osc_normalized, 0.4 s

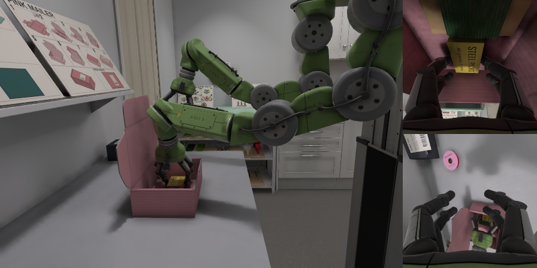R 566 -252 1077, 34 0 -94, -94 -1 -34, 53, tips 19 -35 146, 18 35 147, -18 34 147, -18 -34 147. L 545 -77 891, 0 -42 -91, 100 1 0, 47, tips 19 25 150, 18 -38 151, -18 -42 147, -18 42 147. Base. Camera 376 718 1215, 9 -97 -22, -100 -8 -4

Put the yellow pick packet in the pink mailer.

[0.134, -0.081, -0.150, 0.215, -0.084, -0.449, -0.24, 0.000, -0.090, 0.000, 0.000, 0.090, 0.000, 0.000, 0.088, 0.000, 0.000, -0.088, 0.000, 0.002, 0.000, 0.019, 0.000, 0.000, 0.000, 0.26, 0.000, 0.062, 0.010, 0.000, -0.086, 0.007, 0.000, 0.000, 0.000, 0.000, 0.000, 0.000, 0.000, 0.000, 0.000]
